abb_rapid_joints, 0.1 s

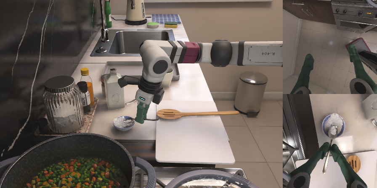R joints 19 76 61 -119 90 44, 399 -595 60, 9 -22 -97, -92 -39 0, 5. L joints 42 120 121 -58 89 20, 291 286 330, 41 0 -91, -29 -95 -13, 100. Torso joints 765. Camera 857 -92 542, -58 -64 -50, -73 68 -1
T_ROB_R: MoveAbsJ [19.0,76.4,61.4,-119.3,90.0,43.8], vmax, fine, tool0;
T_ROB_R: g_MoveTo 4.9;
T_ROB_L: MoveAbsJ [41.6,119.9,121.2,-57.5,89.4,20.3], vmax, fine, tool0;
T_ROB_L: g_MoveTo 100.0;
Set_torso [764.6];

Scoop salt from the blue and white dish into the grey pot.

T_ROB_R: MoveAbsJ [20.9,75.2,57.3,-120.2,90.5,40.7], vmax, fine, tool0;
T_ROB_R: g_MoveTo 0.0;
T_ROB_L: MoveAbsJ [41.7,119.9,121.2,-57.5,89.5,20.4], vmax, fine, tool0;
